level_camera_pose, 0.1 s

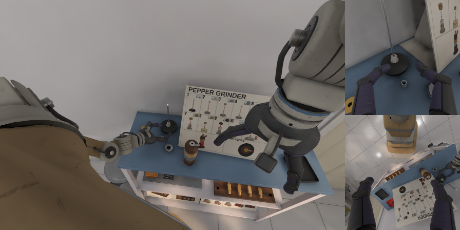R 156 306 141, 0 100 0, -75 0 66, 126, tips 0 -74 146, 0 74 147. L -39 666 474, 66 44 61, 68 0 -73, 56, tips 0 37 146, 0 -35 146. Base. Head 41 49. Camera 712, 0 76 65, 100 0 0
R539577285500600500425500566126t500500500i500500500 L490666369566544561568500427056t500500500i500500500 B500500500 E500500

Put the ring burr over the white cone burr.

L488666354567545559566500425061t500502500i500497500
